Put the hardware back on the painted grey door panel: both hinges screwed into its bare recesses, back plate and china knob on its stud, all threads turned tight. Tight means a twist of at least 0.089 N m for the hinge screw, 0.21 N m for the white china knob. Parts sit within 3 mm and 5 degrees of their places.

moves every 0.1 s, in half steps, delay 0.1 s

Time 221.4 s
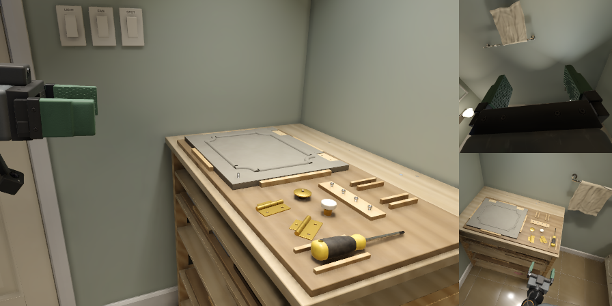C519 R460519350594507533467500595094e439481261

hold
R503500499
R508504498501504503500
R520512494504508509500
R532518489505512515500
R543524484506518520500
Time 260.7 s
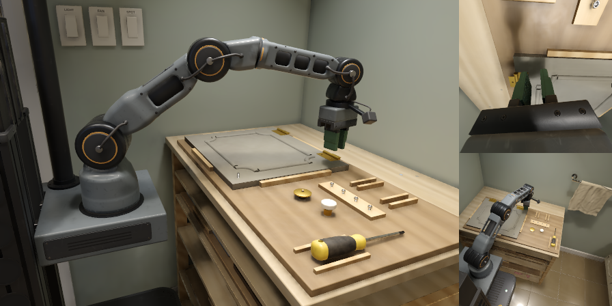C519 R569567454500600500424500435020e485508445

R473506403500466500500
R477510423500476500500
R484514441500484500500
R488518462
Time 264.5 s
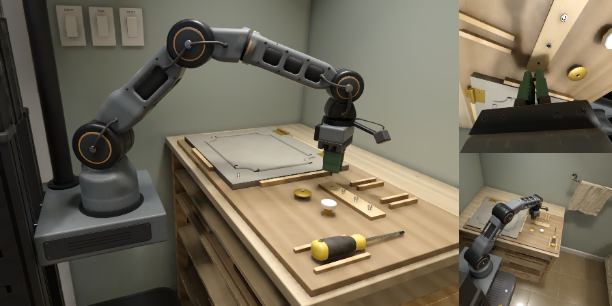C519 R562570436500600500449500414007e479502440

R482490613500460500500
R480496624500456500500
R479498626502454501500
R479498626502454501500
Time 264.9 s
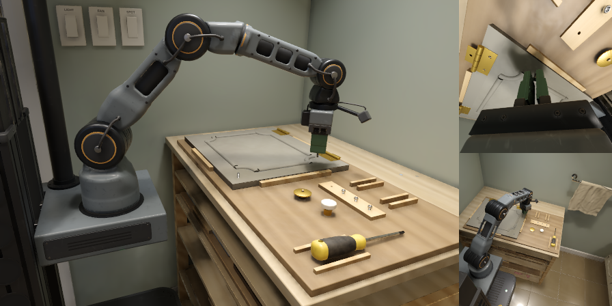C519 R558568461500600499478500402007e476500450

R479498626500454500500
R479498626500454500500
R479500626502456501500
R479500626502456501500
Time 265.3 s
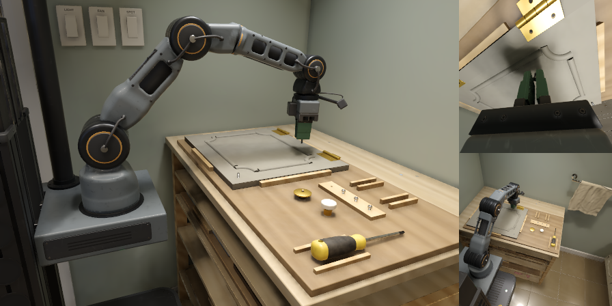C519 R553568488500600499513499401007e476503461

R479498626502456501500
R480498624502458501500
R480500624500458500500
R481502620501462498500
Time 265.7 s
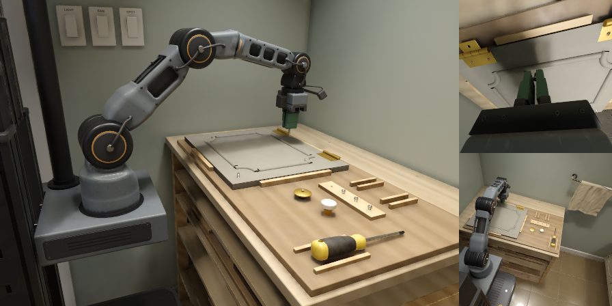C519 R549567516499600499544500410007e477511474

R481506611503466499500
R485512589502474501500
R489516568500484500500
R493518545500492500500
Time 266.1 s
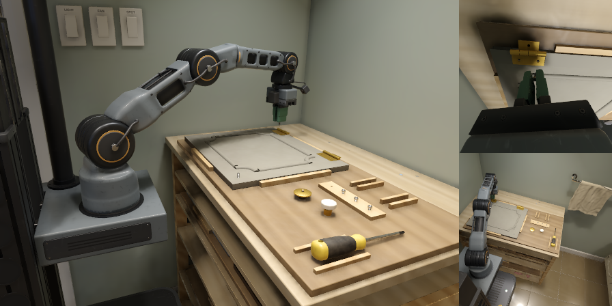C519 R545569538500600500564500423007e480524486

R496516526
R500510512
R501502503
hold
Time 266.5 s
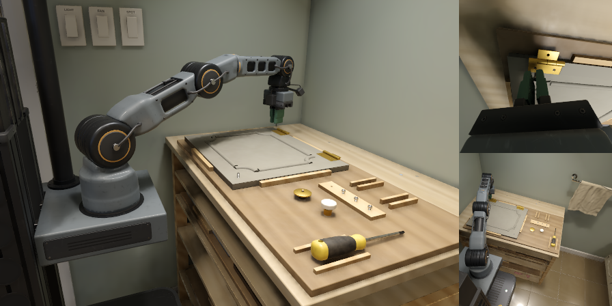C519 R544572543500600499565500424007e480529489

hold
hold
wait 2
R500508500
R498514499
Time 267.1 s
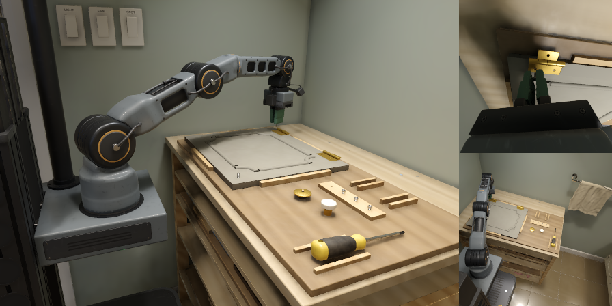C519 R544572543500600500565500424007e480529489

R498518499
R498516499
R500514500
R500508500
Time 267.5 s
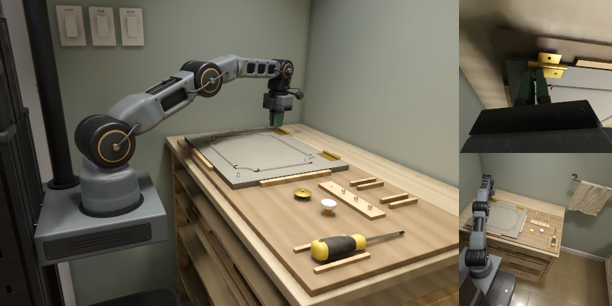C519 R544575543500600499565500424007e480528488

R500508500
R500506500
hold
hold
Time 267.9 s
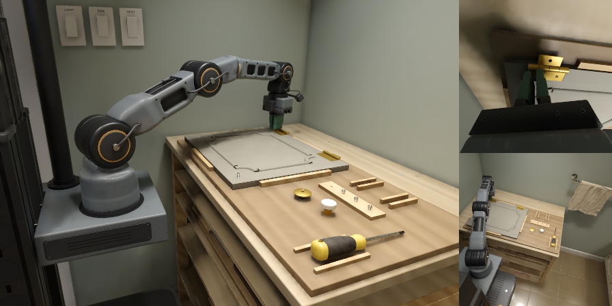C519 R544577543500600500565500424007e480528488

hold
R500502500
R500502500501506498500
R500502500501542498500
R500500500500580500500
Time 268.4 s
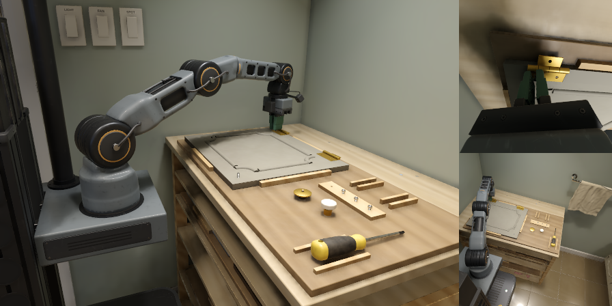C519 R544577543500600500555500416007e480527488

R500500500500598500500
R500500500498602499500
R500500500498602499500
R500500500500592500500
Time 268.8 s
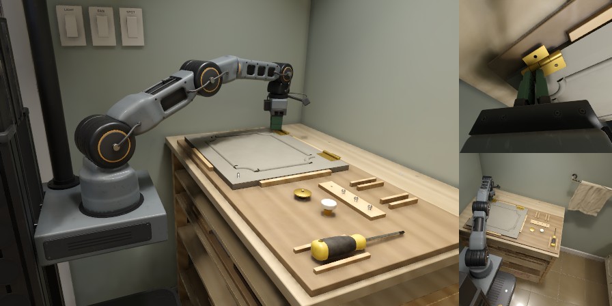C519 R544578543500600500483500402007e480528488

R500500500500558500500
R500500500500520500500
hold
hold
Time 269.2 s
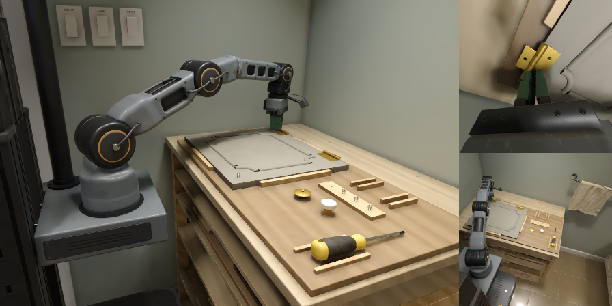C519 R544578543500600500458500409007e480528488

R500500500500500500510
R500500500500500500508
hold
hold
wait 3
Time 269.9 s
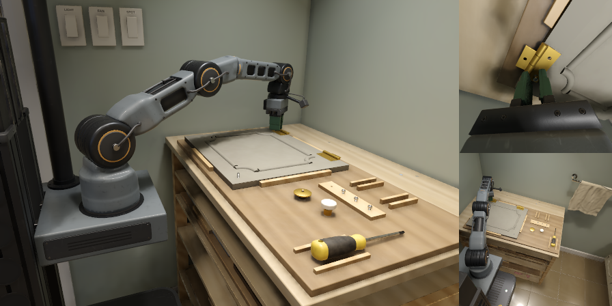C519 R544578543500600500458500409015e480528488

hold
R502482497500500500504
R502464489
R507456466
R512462442500502500500
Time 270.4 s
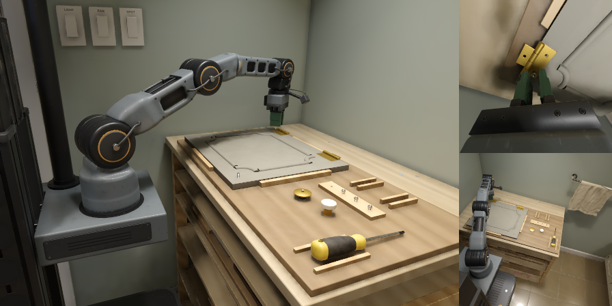C519 R545571540500600500458500409015e480524486

R517474414
R519488392500502500500
R522494380500502500500
R521496377500504500500
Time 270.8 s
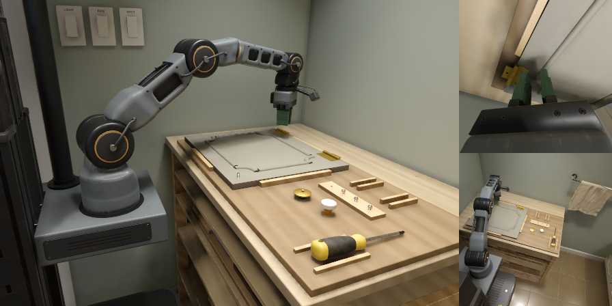C519 R549568518500600500456500410019e477510474

R521498377500504500500
R523500378499506502500
R524500376497506501500
R523498378498506499500
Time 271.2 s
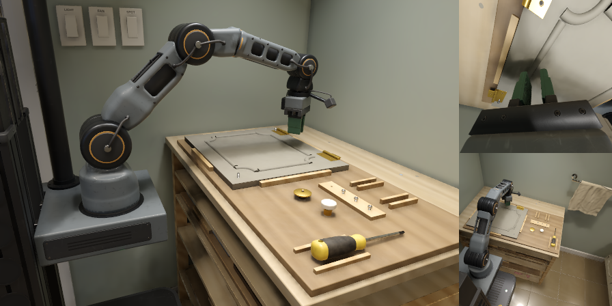C519 R555568487500600500452500412019e477503461

R522498380500506500500
R523500378500506500500
R524500376500508500500
R523498378500508500500
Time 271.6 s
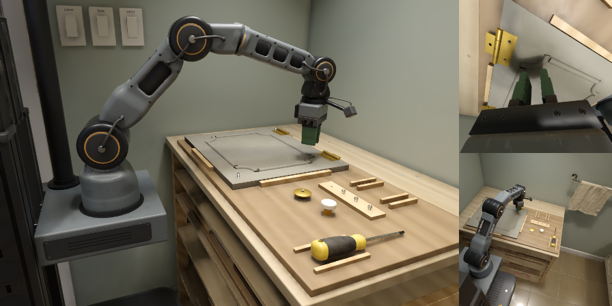C519 R559568464500600501448501414019e477501450

R523498378499506502500
R523500378498506499500
R521502386498506499500
R519506397500506500500
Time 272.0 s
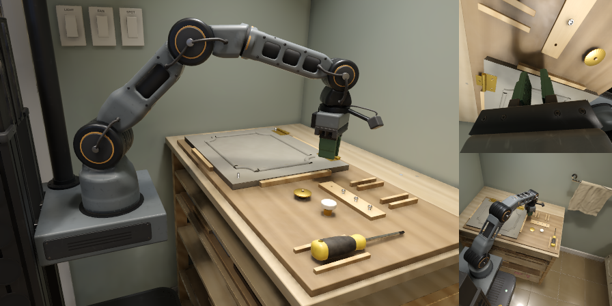C519 R564567437500600500444500417019e481503440

R517512414
R512516435
R507518458
R506518475
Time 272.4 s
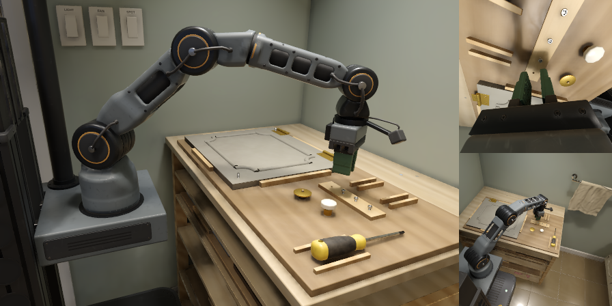C519 R566571422500600501443500418019e484507433

R504510490
hold
hold
hold
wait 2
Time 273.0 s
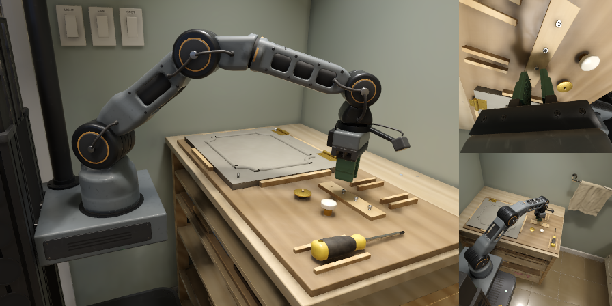C519 R567572421500600500443500418019e485508433

R498512499
R498524499
R499530497
R499530497
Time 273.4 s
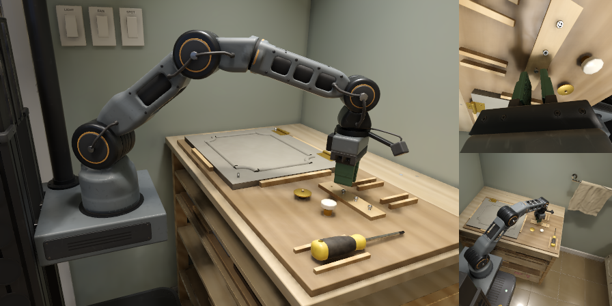C519 R567577420500600500443500418019e485509433

R498524499
R500514500
R500506500
hold
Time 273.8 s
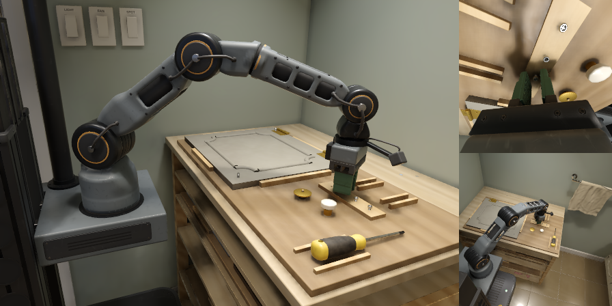C519 R567580420500600500443500418019e486510432

hold
hold
R500500500500502500480
hold
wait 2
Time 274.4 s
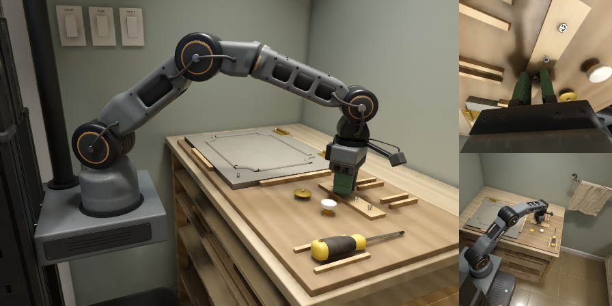C519 R567580420500600500442500418018e486510432

hold
hold
hold
hold
R500492500
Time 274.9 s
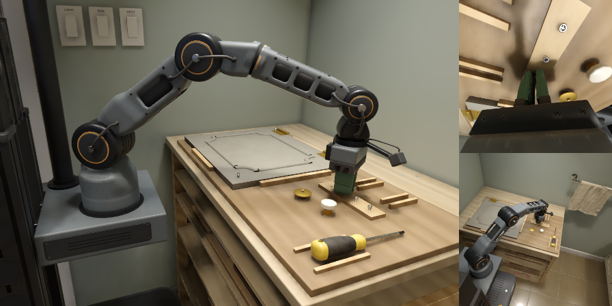C519 R567580420500600500442500418007e486510432

R499482502
R499466506500498500500
R498456515500494500500
R495456539500486500500
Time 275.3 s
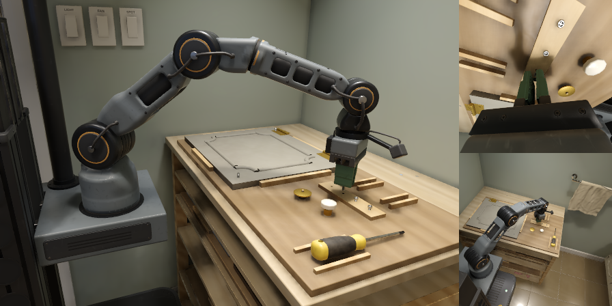C519 R566573422500600500444500417007e484508433

R491462565500478500500
R485476594499470502500
R482490613500462500500
R480498624500458500500
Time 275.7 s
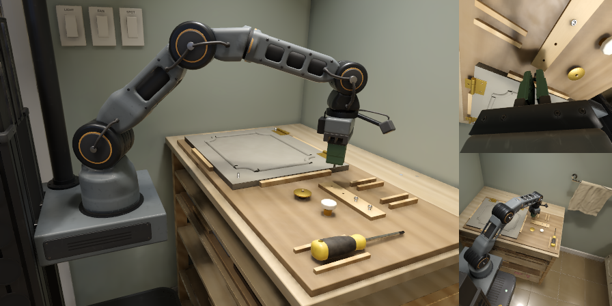C519 R563568441500600500463500407007e480503441

R479498626500456500500
R480500624502458501500
R480498624502458501500
R479498626502456501500
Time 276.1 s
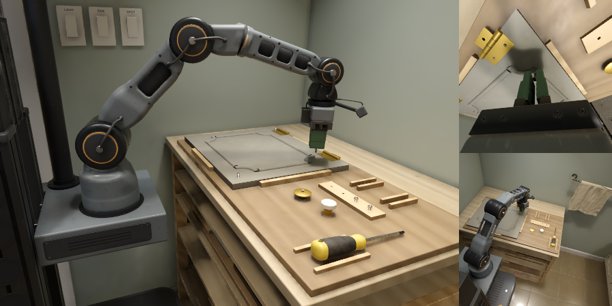C519 R559568469500600500496500400007e478502452

R480498624500458500500
R480500624500458500500
R479500626502458501500
R479500626503458499500
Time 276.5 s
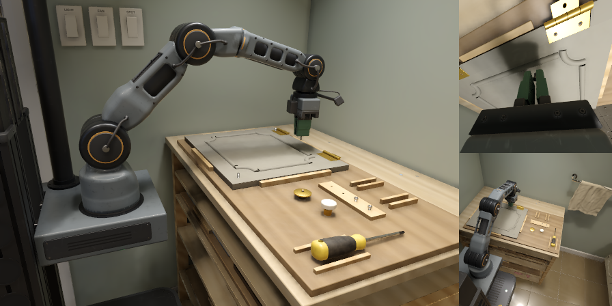C519 R554567496500600499528499404007e478505464

R479500626502458501500
R481502620500462500500
R483506607500468500500
R485510589503476499500
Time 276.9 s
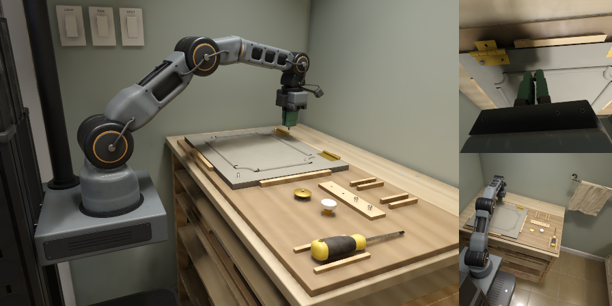C519 R550568522500600499554499416007e480515477

R489516571503484499500
R493516545500492500500
R496516526
R498510511
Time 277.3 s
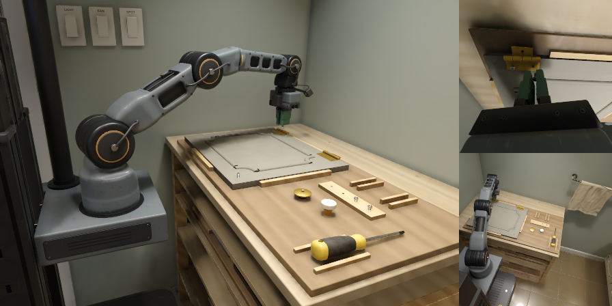C519 R548571534500600499561500420007e481522483

hold
hold
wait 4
R500508500
R498514499
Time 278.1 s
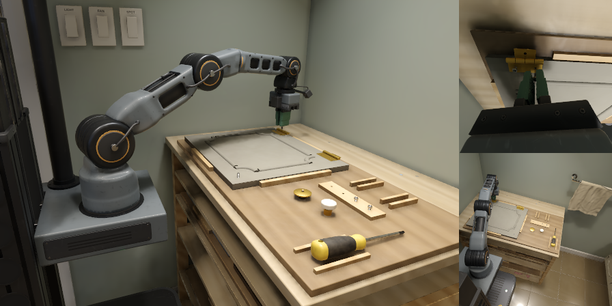C519 R548572534500600500560500420007e481523483

R498518499
R498516499
R498514499
R500510500
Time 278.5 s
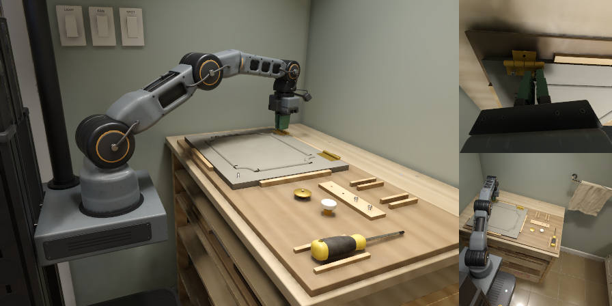C519 R548576534500600500560500420007e481522483

R500508500
R500506500
hold
hold
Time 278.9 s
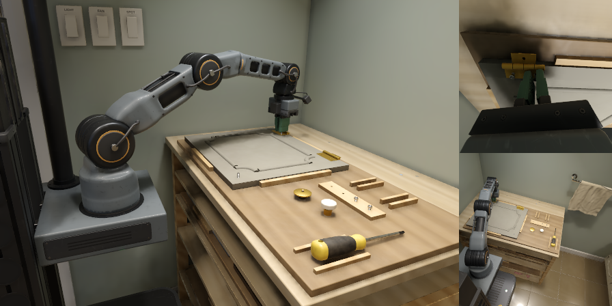C519 R548577534500600500560500420007e481522483

R500502500
R500504500500506500500
R500504500500542500500
R500500500500582500500
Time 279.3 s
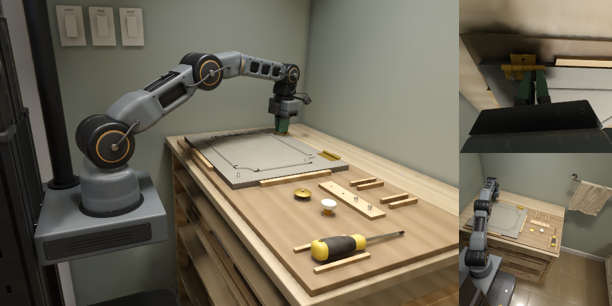C519 R548578534500600500549500413007e481522483

R500500500500598500500
R500500500498600499500
R500500500498600499500
R500500500499594497500
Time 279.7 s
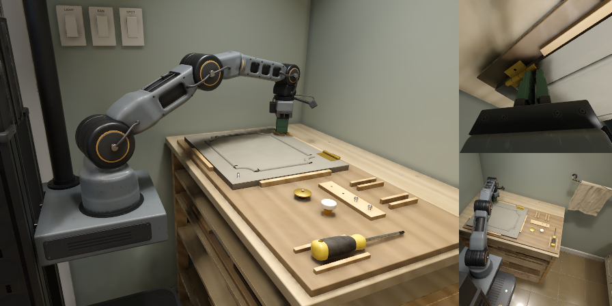C519 R548578534500600500477500403007e481523483

R500500500501560498500
R500500500500522500500
hold
hold
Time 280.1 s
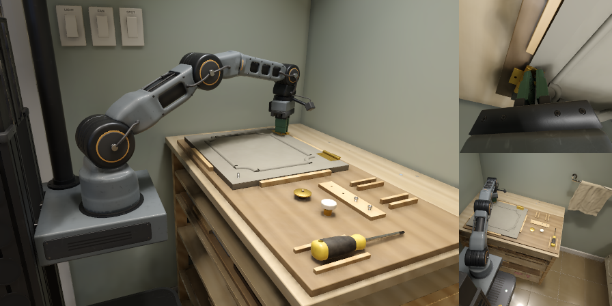C519 R548578534500600500452500412007e481522483

R500500500500500500510
R500500500500500500508
hold
hold
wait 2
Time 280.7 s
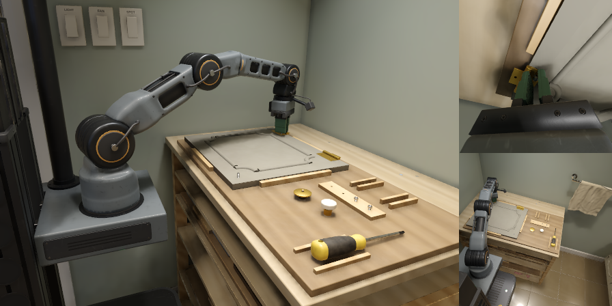C519 R548578534500600500452500412015e481522483

hold
hold
R500482496500500500504
R503464488
R507456466
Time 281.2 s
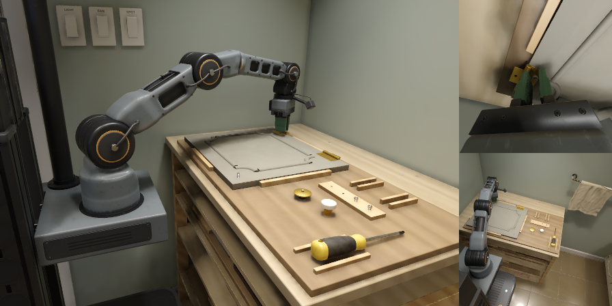C519 R548574533500600500452500412018e480521482

R511462444
R517474414
R521486393500502500500
R521494382
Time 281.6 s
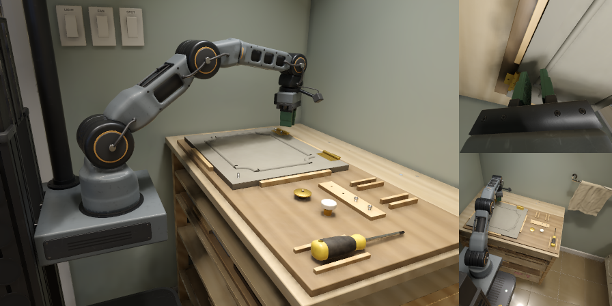C519 R551568515500600500451500413019e479511473

R521498377500502500500
R521500377499504502500
R523498378499504502500
R523498378500504500500
